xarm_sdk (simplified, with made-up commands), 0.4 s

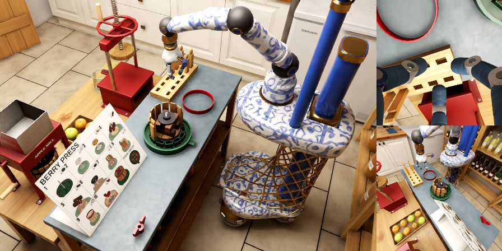R 529 121 214, -7 -7 -100, 80 59 -9, 32, tips 0 -24 147, 20 12 146, -21 12 147. Base. Camera -34 1184 1164, 28 -61 -74, -90 -43 1
arm.set_servo_cartesian([529.4, 121.0, 213.9, -174.6, 0.7, 126.4])
arm.set_gripper_position(190)
arm.move_thumb(0.0, -24.2, 146.8)
arm.move_index(20.5, 11.8, 146.3)
arm.move_middle(-20.8, 11.8, 146.6)
base.move(0.0, 0.0, 0.0)

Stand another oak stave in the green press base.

arm.set_servo_cartesian([592.9, 25.3, 201.3, -175.4, 1.0, 105.6])
arm.move_thumb(0.0, -23.5, 146.0)
arm.move_index(20.3, 12.2, 146.0)
arm.move_middle(-21.0, 11.8, 146.5)
base.move(0.0, -0.2, 0.0)
